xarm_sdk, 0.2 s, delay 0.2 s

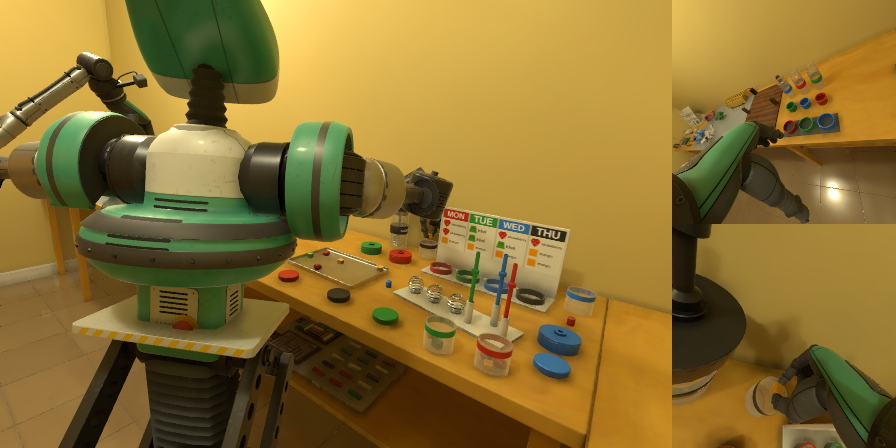R 686 -465 87, 0 -1 -100, 60 -80 1, 5, tips 16 32 124, 16 60 125, 7 45 63, -10 43 56, -22 41 51. L 379 382 340, 0 0 -100, -100 0 0, 96, tips 15 12 123, 21 -106 124, 4 -106 125, -13 -107 122, -28 -104 102. Base. Camera -507 -305 408, 96 14 -25, 15 -99 5
right.set_servo_cartesian([686.4, -464.8, 86.7, 179.6, 0.2, 36.6])
right.set_gripper_position(47)
right.move_thumb(16.4, 32.0, 123.8)
right.move_index(16.2, 59.9, 125.3)
right.move_middle(6.7, 44.6, 62.9)
right.move_ring(-10.0, 43.3, 55.6)
right.move_little(-21.7, 41.4, 51.0)
left.set_servo_cartesian([378.6, 382.1, 339.8, 180.0, 0.0, -90.0])
left.set_gripper_position(850)
left.move_thumb(15.0, 12.0, 123.1)
left.move_index(21.1, -105.7, 124.2)
left.move_middle(4.0, -106.2, 125.3)
left.move_ring(-12.5, -106.9, 121.5)
left.move_little(-28.1, -104.4, 102.2)
base.move(0.0, 0.0, 0.0)

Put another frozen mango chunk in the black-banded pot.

right.set_servo_cartesian([687.2, -464.0, 73.7, 180.0, 0.0, 36.5])
right.set_gripper_position(0)
right.move_thumb(16.9, 36.5, 122.3)
right.move_index(16.8, 54.4, 123.3)
right.move_middle(6.6, 44.1, 63.2)
right.move_ring(-10.1, 43.6, 55.4)
right.move_little(-21.3, 41.4, 51.0)
left.set_servo_cartesian([378.3, 381.7, 340.1, 180.1, 0.0, -90.0])
base.move(0.1, 0.1, 0.0)
